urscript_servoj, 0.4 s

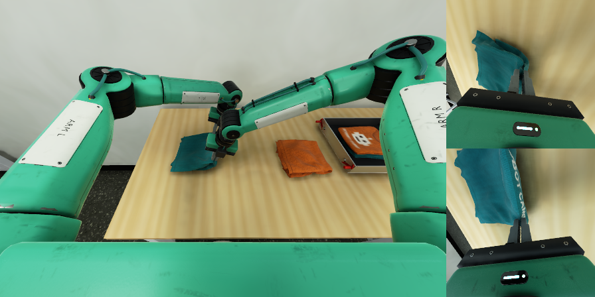R joints 106 18 -119 112 88 -45 95, 500 34 84, 10 30 -95, -2 -95 -30, 4. L joints 96 7 -111 72 -84 90 63, 645 36 84, -5 31 -95, -1 -95 -31, 7. Torso joints 597. Base. Head 0 50. Camera 133 0 583, 64 0 -77, 0 -100 0
servoj([1.8430, 0.3119, -2.0747, 1.9468, 1.5345, -0.7932, 1.6621]) # right
rq_move(246) # right
servoj([1.6674, 0.1160, -1.9289, 1.2523, -1.4640, 1.5755, 1.0974]) # left
rq_move(238) # left
set_torso([0.597])
set_base([0.000, 0.000, 0.0000])
set_head([0.0016, 0.8737])

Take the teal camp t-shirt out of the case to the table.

servoj([1.8164, 0.3189, -2.1394, 1.9500, 1.4798, -0.8042, 1.6681]) # right
rq_move(255) # right
servoj([1.6104, 0.0732, -1.9358, 1.2016, -1.4684, 1.4897, 1.1019]) # left
rq_move(245) # left
